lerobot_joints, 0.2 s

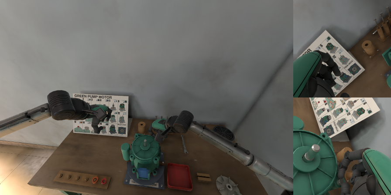R joints 44 35 -60 110 43 -65 18, 439 -7 211, 0 -1 -100, 71 71 0, 0, tips 10 40 106, 25 56 109, 6 44 69, -10 41 62, -22 41 56. L joints 24 75 -25 137 53 -71 46, 401 231 318, 1 -1 -100, -99 15 -1, 21, tips 17 -22 106, 17 -72 107, 7 -43 74, -10 -40 66, -21 -39 60. Torso joints 375. Base. Camera 98 10 692, 82 9 -57, 11 -99 0
{"right_j1.pos": 44.1, "right_j2.pos": 34.6, "right_j3.pos": -60.2, "right_j4.pos": 110.0, "right_j5.pos": 43.1, "right_j6.pos": -65.5, "right_j7.pos": 18.1, "right_grip.pos": 0, "right_thumb_x.pos": 10.2, "right_thumb_y.pos": 40.2, "right_thumb_z.pos": 105.9, "right_index_x.pos": 24.7, "right_index_y.pos": 56.4, "right_index_z.pos": 108.8, "right_middle_x.pos": 6.2, "right_middle_y.pos": 44.5, "right_middle_z.pos": 68.9, "right_ring_x.pos": -9.9, "right_ring_y.pos": 41.5, "right_ring_z.pos": 61.8, "right_little_x.pos": -21.5, "right_little_y.pos": 40.7, "right_little_z.pos": 56.1, "left_j1.pos": 23.5, "left_j2.pos": 75.0, "left_j3.pos": -25.2, "left_j4.pos": 136.5, "left_j5.pos": 53.0, "left_j6.pos": -71.1, "left_j7.pos": 45.7, "left_grip.pos": 22, "left_thumb_x.pos": 16.5, "left_thumb_y.pos": -21.6, "left_thumb_z.pos": 106.1, "left_index_x.pos": 16.7, "left_index_y.pos": -71.6, "left_index_z.pos": 107.3, "left_middle_x.pos": 6.7, "left_middle_y.pos": -43.1, "left_middle_z.pos": 73.7, "left_ring_x.pos": -9.9, "left_ring_y.pos": -40.3, "left_ring_z.pos": 66.2, "left_little_x.pos": -21.4, "left_little_y.pos": -39.4, "left_little_z.pos": 59.6, "t1.pos": 375.4, "forward.pos": 0.0, "left.pos": 0.0, "turn_left.pos": 0.0}

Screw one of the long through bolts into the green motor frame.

{"right_j1.pos": 43.9, "right_j2.pos": 34.6, "right_j3.pos": -60.4, "right_j4.pos": 110.1, "right_j5.pos": 42.8, "right_j6.pos": -65.5, "right_j7.pos": 18.3, "right_grip.pos": 0, "right_thumb_x.pos": 18.5, "right_thumb_y.pos": 46.8, "right_thumb_z.pos": 101.3, "right_index_x.pos": 21.4, "right_index_y.pos": 46.8, "right_index_z.pos": 103.3, "right_middle_x.pos": 6.2, "right_middle_y.pos": 44.5, "right_middle_z.pos": 69.1, "right_ring_x.pos": -9.9, "right_ring_y.pos": 41.5, "right_ring_z.pos": 62.8, "right_little_x.pos": -20.9, "right_little_y.pos": 40.8, "right_little_z.pos": 55.6, "left_j1.pos": 23.4, "left_j2.pos": 75.3, "left_j3.pos": -25.1, "left_j4.pos": 136.6, "left_j5.pos": 53.1, "left_j6.pos": -70.9, "left_j7.pos": 45.8, "left_grip.pos": 22, "left_thumb_x.pos": 16.5, "left_thumb_y.pos": -21.6, "left_thumb_z.pos": 106.1, "left_index_x.pos": 16.7, "left_index_y.pos": -71.6, "left_index_z.pos": 107.3, "left_middle_x.pos": 6.7, "left_middle_y.pos": -43.9, "left_middle_z.pos": 73.2, "left_ring_x.pos": -9.9, "left_ring_y.pos": -40.0, "left_ring_z.pos": 65.5, "left_little_x.pos": -20.9, "left_little_y.pos": -39.5, "left_little_z.pos": 59.0, "t1.pos": 375.3, "forward.pos": -0.1, "left.pos": 0.1, "turn_left.pos": 0.0}
